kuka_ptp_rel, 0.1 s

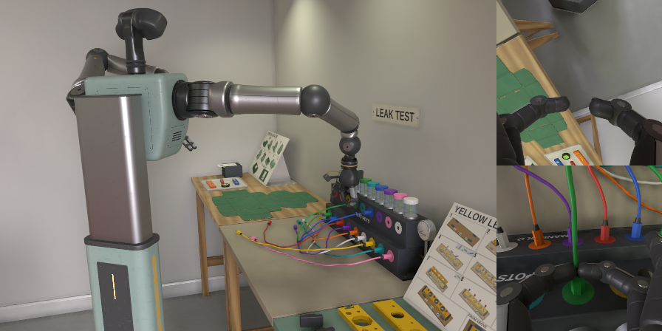R joints 76 88 -96 81 -66 6 47, 392 -637 136, 8 5 -100, 80 59 10, 1, tips 0 -12 129, 23 78 145, 0 6 130, -23 78 145. L joints 122 30 -114 123 -69 19 96, 430 124 319, 0 0 -100, -10 100 0, 20, tips 0 20 129, 23 -103 129, 0 -18 131, -23 -102 129. Torso joints 838. Base. Camera -1257 -884 628, 91 35 -20, 35 -93 -4

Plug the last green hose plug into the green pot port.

R: PTP_REL {A1 -0.32, A2 0.95, A3 -0.08, A4 2.14, A5 0.55, A6 -0.59, A7 1.07}
R: GRIP(0.0)
L: PTP_REL {A1 0.04, A2 0.18, A3 -0.01, A4 0.16, A5 0.01, A6 -0.04, A7 -0.02}
L: GRIP(19.6)
SET_base({forward 0.3, left -0.4, turn_left 0.01})
